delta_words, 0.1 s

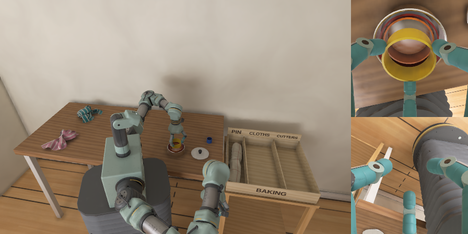R 128 839 550, -1 100 0, -98 -1 18, 49, tips 0 -32 146, 28 16 147, -28 16 146. L -17 944 1132, 0 100 0, 100 0 -1, 62, tips 0 39 146, 34 -20 146, -34 -19 146. Base. Camera 1880, -1 55 83, 100 2 0

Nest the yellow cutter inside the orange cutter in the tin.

R right 0t500500500i500500500m500500500 L down 4 close 15t500490497i487507496m513507496 B500500500
